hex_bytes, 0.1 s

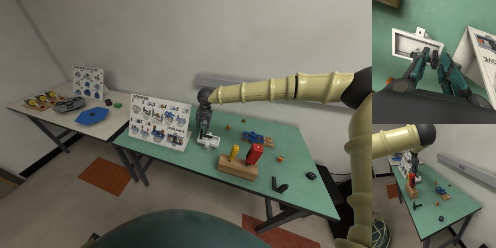R 98 531 541, 0 100 0, -94 0 34, 30. Base. Camera 658, 0 66 75, 100 0 0

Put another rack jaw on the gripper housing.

7F779E76E7FF7FC85683B800800800
